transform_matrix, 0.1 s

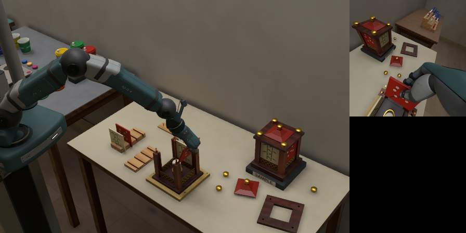R 584 398 227, -29 39 -87, 91 -16 -37, 2, tips 15 36 125, 24 53 126, 7 53 125. Base. Camera 1315 -737 1361, -46 66 -59, 84 53 -7
matrix: 0.286 0.913 -0.289 0.584 0.907 -0.160 0.390 0.398 0.310 -0.374 -0.874 0.227; gripper: 0.002; thumb: 0.015 0.036 0.125; index: 0.024 0.053 0.126; middle: 0.007 0.053 0.125
base: 0.000 0.000 0.000

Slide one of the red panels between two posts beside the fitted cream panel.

matrix: 0.226 0.934 -0.276 0.572 0.917 -0.109 0.384 0.401 0.328 -0.340 -0.881 0.227; gripper: 0.000; thumb: 0.015 0.040 0.124; index: 0.024 0.051 0.125; middle: 0.006 0.051 0.124
